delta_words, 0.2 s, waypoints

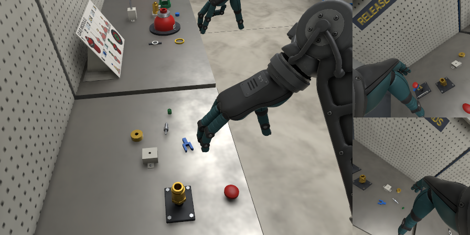R 121 371 781, 0 100 0, -100 0 -8, 96, tips 15 -12 123, 23 106 124, 6 106 125, -10 40 66. L 92 370 342, 0 100 0, 100 0 8, 96, tips 15 12 123, 21 -106 124, 4 -106 125, -13 -107 122. Base. Camera 1669, -3 69 72, 100 5 0

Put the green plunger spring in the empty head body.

R right 0t500500500i500500500m500500500r500500500 L right 0 tipaway 0 B556500500
